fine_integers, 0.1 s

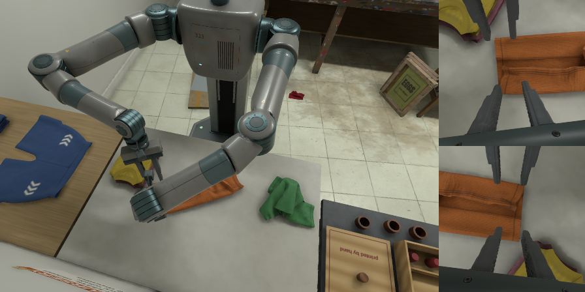R 606 -122 73, 26 15 -95, 51 -86 0, 37. L 693 -51 73, -25 -18 -95, -58 81 0, 38. Base. Camera 878 220 875, -50 -15 -85, -25 97 -2
60634,-12177,7310,-29204,-7918,-4583,3673,69290,-5087,7282,8681,-27041,1403,3794,0,0,0

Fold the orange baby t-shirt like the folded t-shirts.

60490,-11617,5699,-29281,-7794,-4393,3673,69522,-6154,5665,7296,-27590,1053,3794,-3,12,-1
